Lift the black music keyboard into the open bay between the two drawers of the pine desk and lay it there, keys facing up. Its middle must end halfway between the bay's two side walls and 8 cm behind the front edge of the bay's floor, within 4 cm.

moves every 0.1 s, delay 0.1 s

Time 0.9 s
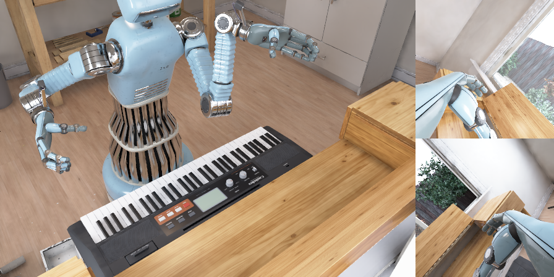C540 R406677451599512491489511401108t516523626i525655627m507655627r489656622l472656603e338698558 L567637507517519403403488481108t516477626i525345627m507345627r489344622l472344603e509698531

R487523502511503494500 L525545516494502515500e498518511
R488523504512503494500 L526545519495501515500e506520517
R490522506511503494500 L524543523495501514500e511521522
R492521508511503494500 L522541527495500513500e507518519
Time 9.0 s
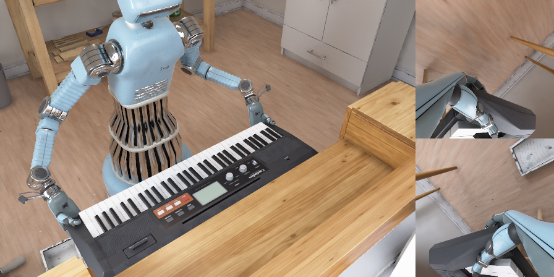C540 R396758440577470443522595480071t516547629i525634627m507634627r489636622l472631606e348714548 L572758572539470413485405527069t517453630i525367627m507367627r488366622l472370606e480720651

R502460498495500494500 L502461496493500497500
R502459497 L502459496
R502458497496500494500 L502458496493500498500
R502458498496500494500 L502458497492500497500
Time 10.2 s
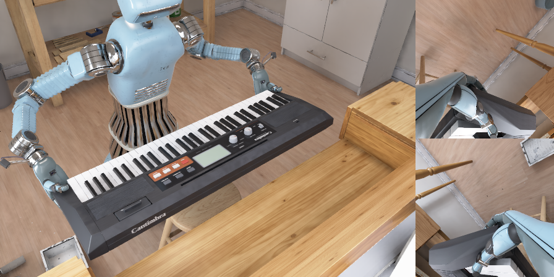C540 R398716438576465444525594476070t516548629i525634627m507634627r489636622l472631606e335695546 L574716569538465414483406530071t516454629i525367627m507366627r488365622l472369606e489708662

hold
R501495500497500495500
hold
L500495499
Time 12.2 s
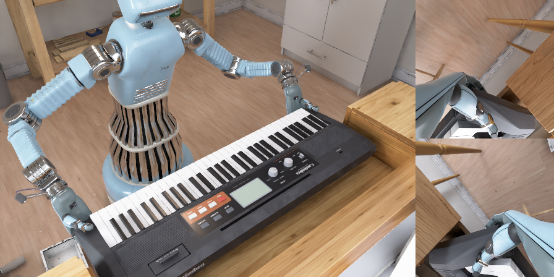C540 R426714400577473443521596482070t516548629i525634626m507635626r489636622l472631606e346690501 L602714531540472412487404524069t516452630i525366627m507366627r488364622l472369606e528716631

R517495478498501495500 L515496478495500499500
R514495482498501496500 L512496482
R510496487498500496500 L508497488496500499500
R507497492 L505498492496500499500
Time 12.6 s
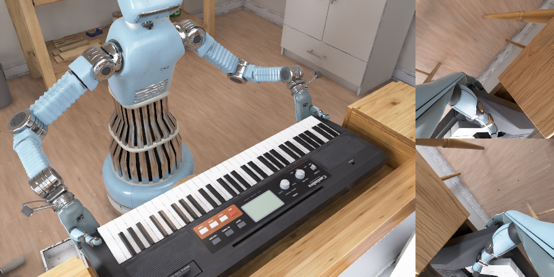C540 R433716390578475442519597484070t516548629i525634626m507635626r489636622l472631606e356691489 L609716521540475412488403522069t516452630i525366627m507366627r488364622l472369606e536715619

R504499496498501496500 L503499495496500500500
R503499498499501496500 L501500498496500500500
R501500499499500496500 L500500499497500500500t500496500r500504501l500502501
R501500500499500497500 L500500500m500508500
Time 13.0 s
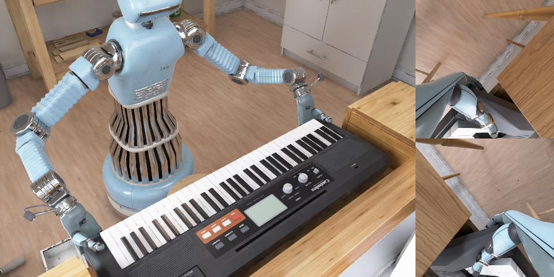C540 R434718389577476441519597485069t516548629i525633627m507634627r489635622l472631606e358692488 L610718520540476412489403522068t516451630i525367627m507367627r488365622l472369606e537715617

R501499500499500497500 L500499500498500500500
R501500500
hold
L499499500l500501500
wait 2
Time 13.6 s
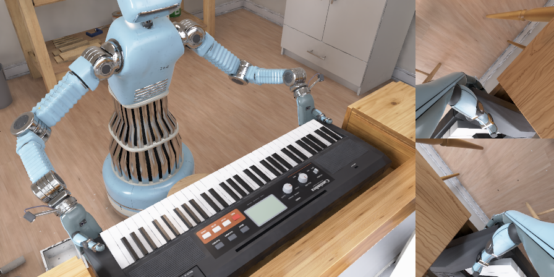C540 R434718388577477441518597486069t516548629i525633627m507633627r489635622l472631606e358691488 L610718520541476412490403521067t516451630i525368627m507367627r488365622l472370606e537715617

R500503501t500502500i500493500m500496500r500498500l500499500 L499502500t500498500i500506500m500504500r500502500
R500504502t501500500i500500501m500500501r500500501l500501500 L498503501t500499500i500499500m500500501r500499500l500500501e492509497
R500504502499500496500t500498500i500502500m500502500r500502500l500502500 L497503501496500499500t500501501i500498500m500498500r500498500l500498500e489513495
R500505503498501496500t500496500i500504500m500504500r500504500l500504500 L497504501496499499500t500503499i500496500m500496500r500496500e488513496
R500506504t500491500i500511500m500511500r500507499l500514500 L496505501t500512499i500484500m500484500r500489499l500485500e489510499
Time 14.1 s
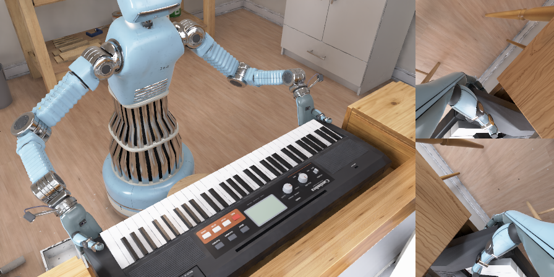C540 R434718389577475441520597484074t516545629i525635627m507636627r489637622l473633606e358692488 L610718520541474412489403523070t516452630i525366627m507365628r488364622l472368607e536717615

R500507504499500497500t500479498i500522500m500518499r500522500l499523497 L496505502497499500500t500520497i500479500m500481499r500484500l500477497
R499508504499501498500t500474494i500518499m500517499r500517500l500516498 L496507503498499500500t500523496i500485500m500484499l499479495
R499506504t500475493i500508499m500510500l500507498 L497505503498499499500t500523494r500493500e489510497
R499503504499501499500t500489496r501500500 L497503502498499499500t500519493i500499500r500495500l501500501e487512493
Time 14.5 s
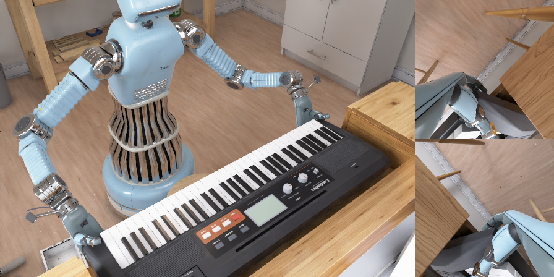C540 R434720390575471440523596482108t516522626i525656627m507655626r488657622l472655603e358695490 L609719521542471414487404526108t516475627i525345628m507346627r488348622l471343602e532719615

R499503503499501498500t500501501i500499501m500500501r500499500 L497502501498498499500t500503499l501501501e489510494
R499503503499501498500t500506503 L497502501t500495502e492506498
R499502503499501499500t500506502 L497502501498499500500t500492503e493504500
R500501503499501499500t500504501 L498501502498499499500t500496502e494504501
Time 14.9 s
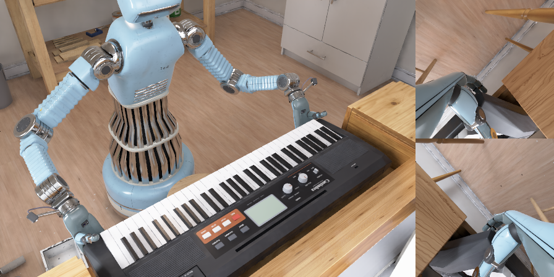C540 R434721391573468440525595480108t516520626i525656628m507656627r489656622l472656603e357697493 L608721521543468416486405529108t517478627i525345628m507345627r488344622l472344603e527724613

R500502503499501499500 L497502502499499499500t499500500
R500502501499501499500t500501500 L498502500
R501501499499500499500 L500500498499499500500t500499500
R504501495 L503500494
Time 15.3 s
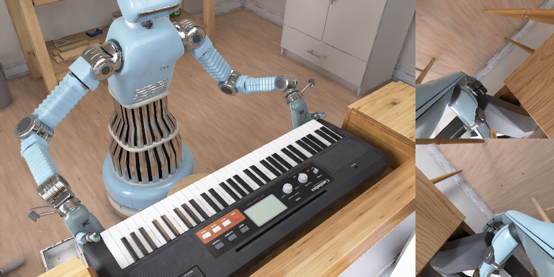C540 R434721391572467439526594478108t517523626i525656628m507656627r489656622l472656603e356698494 L607721521544467416484406529108t516478627i525345628m507345627r488344622l472344603e526725613

R506501492t499501500 L505500492
R508501489 L507501490
R510502488500500500500 L508502487500500500500
R513503486t501499500 L510504486
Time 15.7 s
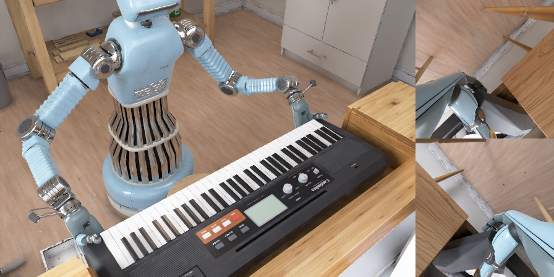C540 R434720389572466439526594477108t515524626i525656628m507656627r489656622l472656603e358699492 L609720519544465417484406530108t516477627i525345628m507345627r488344622l472344603e527725610

R515504485 L510505485
R515505485 L511506483
R512505487501499499500 L509506485
R509505491 L506506489
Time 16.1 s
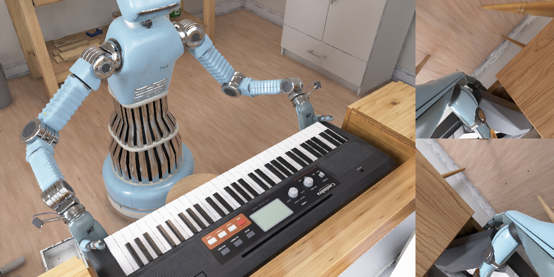C540 R439720384572466439525594477108t516523626i525656628m507656627r489656622l472656603e363699488 L613720515545466417483406530108t516477627i525345628m507345627r488344622l472344603e530723606

R506506493 L504506490t500500499
R506506494t501499500
L503506493
hold
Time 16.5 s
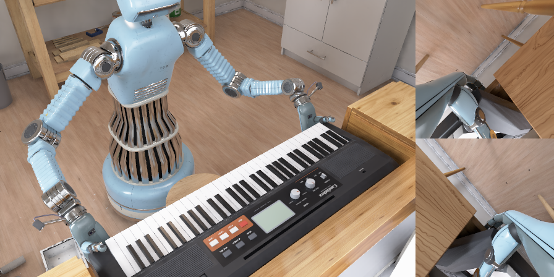C540 R440720383572466439525594478108t516522626i525656628m507656627r489656622l472656603e365699486 L614720514545466417483406530108t516475626i525345628m507345627r488344622l472344603e531723604

hold
R502506500 L500506498
R499505504t500501500 L497506502t500503499
R494504512t500501500 L492505509t500504499
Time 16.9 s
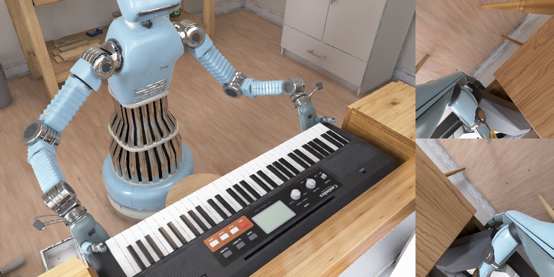C540 R440720383572467439525594478108t517522626i525656628m507656627r489656622l472656603e365699486 L614720513545466417484406530108t517475626i525345628m507345627r488344622l472344603e531723604

R488503520 L486503518t499505499
R480499527 L479499526499501500500e478511519
R476495533500499500500 L476496532t499503499e474511520
R474496536 L474497536500500500500t500501500
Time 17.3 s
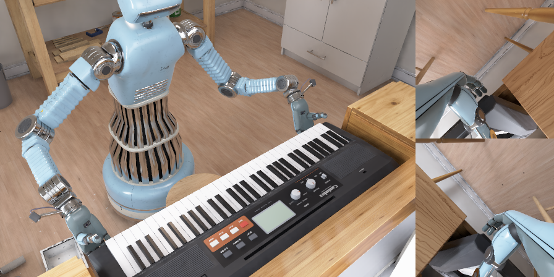C540 R431721394572467439525594479108t517523626i525656628m507656627r489656622l472656603e354697496 L605720524544467417485406529108t516477626i525345628m507345627r488344622l472344603e523727612

R474496537500500501500 L474497538501500500500
R476497534e474490532 L475496535
R480497529500499500500 L479497530501500500500
R486498521501499500500 L485499521
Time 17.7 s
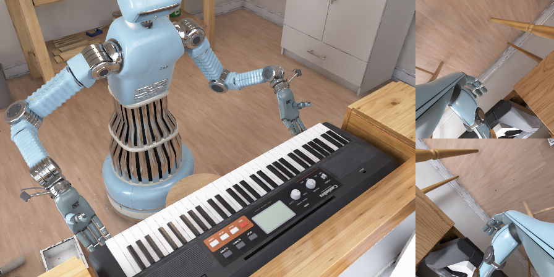C540 R422719407572469438524595479108t517523626i525656628m507656627r489656622l472656603e344694507 L595719537545468416485405528108t516477626i525345628m507345627r488344622l472344603e515728622

R491498513 L491499513
R496499506 L496499506
L498500502
hold
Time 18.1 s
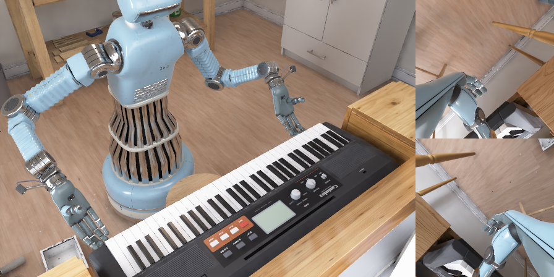C540 R418719412573469439524595481108t517523626i525656628m507656627r489656622l472656603e340692513 L592719542545469416485405527108t516477626i525345628m507345627r488344622l472344603e510728628

hold
hold
hold
hold
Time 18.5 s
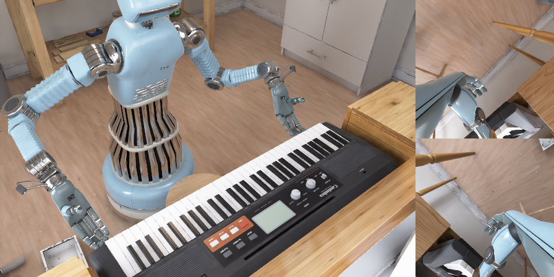C540 R418719412573469439524595480108t517523626i525656628m507656627r489656622l472656603e340692513 L592719542545469416485405527108t516477626i525345628m507345627r488344622l472344603e510728628

hold
hold
R500500500
hold
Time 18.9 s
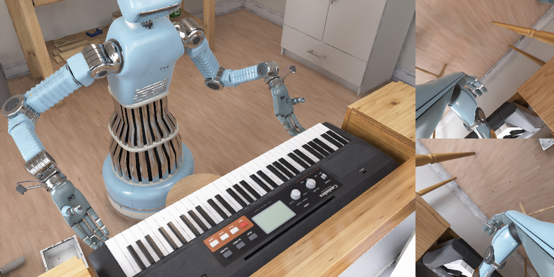C540 R418719412573469439524595480108t517523626i525656628m507656627r489656622l472656603e340692513 L592719542545469416485405527108t516477626i525345628m507345627r488344622l472344603e510728628

done
